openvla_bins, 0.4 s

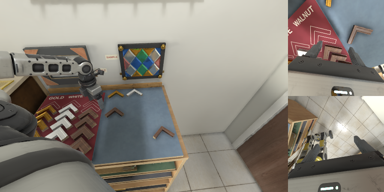R 440 209 48, 0 73 68, 82 39 -42, 110. L -247 33 636, 0 73 68, 77 43 -46, 84. Base. Head 35 43. Camera 546, 0 -73 -68

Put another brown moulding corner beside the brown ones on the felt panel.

128 128 128 128 128 128 255 190 135 129 128 128 128 196 128 128 128 128 128
